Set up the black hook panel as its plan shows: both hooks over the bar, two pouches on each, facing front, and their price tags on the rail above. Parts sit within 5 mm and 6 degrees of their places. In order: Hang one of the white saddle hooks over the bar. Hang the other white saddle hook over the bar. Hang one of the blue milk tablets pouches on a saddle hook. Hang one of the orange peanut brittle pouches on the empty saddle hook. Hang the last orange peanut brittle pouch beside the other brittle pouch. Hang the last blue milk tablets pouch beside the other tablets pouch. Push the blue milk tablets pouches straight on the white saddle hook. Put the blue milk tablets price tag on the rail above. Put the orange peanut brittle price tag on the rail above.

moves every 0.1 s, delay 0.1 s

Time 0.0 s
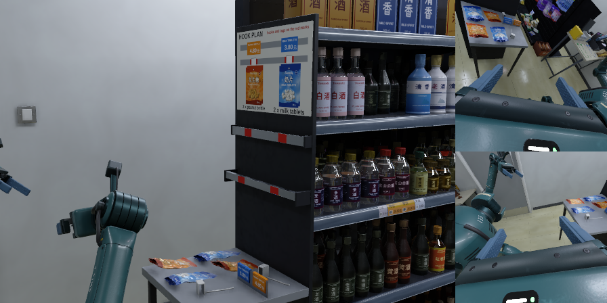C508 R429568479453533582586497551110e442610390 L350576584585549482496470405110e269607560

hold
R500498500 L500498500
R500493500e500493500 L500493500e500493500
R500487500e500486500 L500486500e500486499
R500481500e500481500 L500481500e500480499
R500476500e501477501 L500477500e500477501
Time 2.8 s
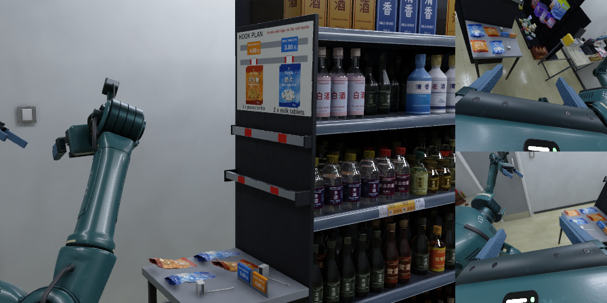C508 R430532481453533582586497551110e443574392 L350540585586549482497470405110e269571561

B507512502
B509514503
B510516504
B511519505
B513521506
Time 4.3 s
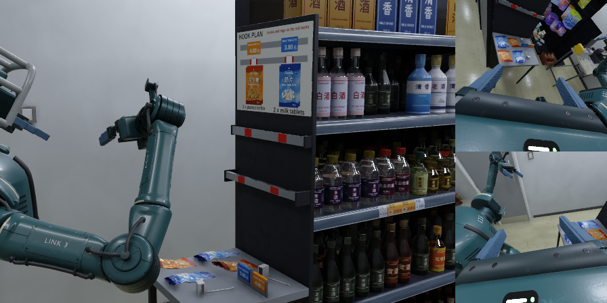C508 R438532535447533578582497557110e457574448 L351540634587549488504470405110e272571604

B523538509
B523538509
B523539510
B523539510
B524539510
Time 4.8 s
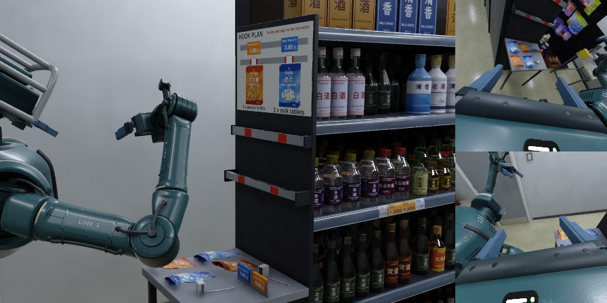C508 R441532564444533576580497560110e463574477 L350540659587549491507470405110e272571626

B524539509
B523538509
B522538509
B522537509
B522536509
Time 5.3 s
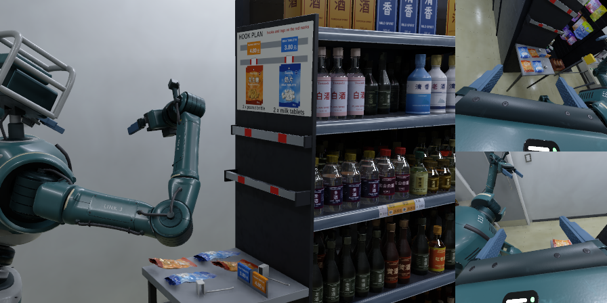C508 R442532592441533574578497563110e468574505 L348540684587549495511470405110e271571648

B521534509
B520533508
B519531508
B518530507
B516528507
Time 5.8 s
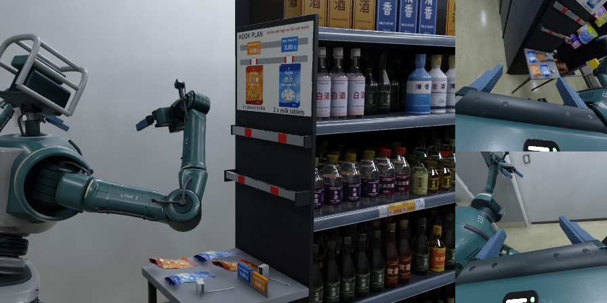C508 R443532616439533572576497565110e471574530 L346540705587549497514470405110e270571666

B515526506
B514524506
B513522505
B512519505
B511516504
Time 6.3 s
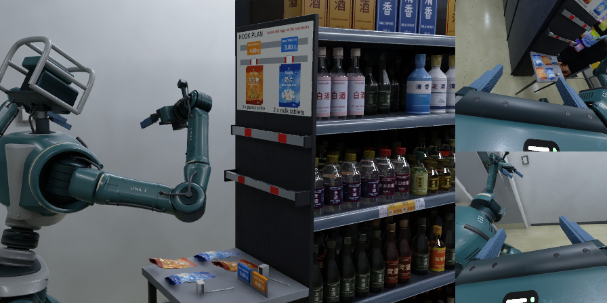C508 R443532633438533571574497567110e473574548 L344540719587549499516470406110e269571679

B509514504
B507512503
B505509502
B504506501
B502503501
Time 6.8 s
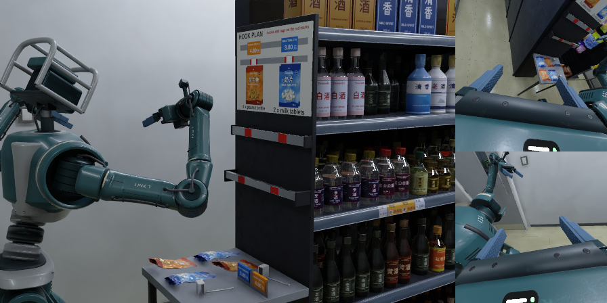C508 R443532640437533570574497568110e474574556 L343540726587549500516470406110e269571686

hold
hold
hold
hold
hold
R499499500
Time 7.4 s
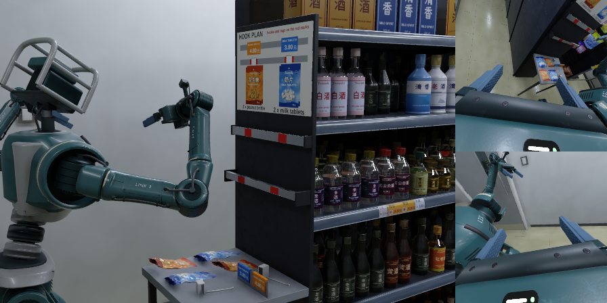C508 R443532640437533570573497568110e474574556 L343540726587549500517470406110e269571686

R498498500501499501500
R496495501503499502500e500499498
R494492502505499503500e500498495
R492489502506498503500e500498495
R490487503508497504500e500498495
